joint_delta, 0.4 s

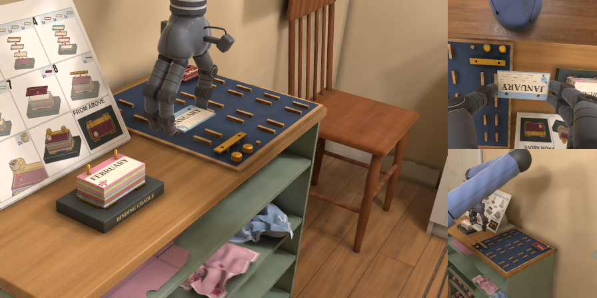R joints 120 22 -116 118 -65 18 106, 637 -23 906, 0 0 -100, 20 98 0, 96, tips 0 -59 176, 15 59 178, -15 59 178. Torso joints 561. Camera 263 880 1346, 27 -84 -46, -94 -34 7

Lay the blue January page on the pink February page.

R483409529434504518538485t500508500i500494500m500494500
